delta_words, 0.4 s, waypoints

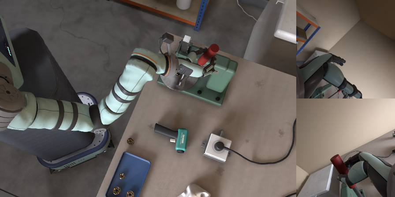R 171 776 396, 62 33 71, 70 18 -69, 17, tips 14 25 104, 18 53 105, 3 55 106. L -193 438 582, 66 -3 -75, -75 -13 -65, 81, tips 13 10 103, 18 -89 104, 3 -89 105. Camera 1230, 0 95 32, 100 0 0

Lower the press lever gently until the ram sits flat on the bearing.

R left 70 up 4 away 27 tipnear 6 ccw 7 tipright 16 close 16t500516495i499489496m501492497 L near 1 tipaway 0
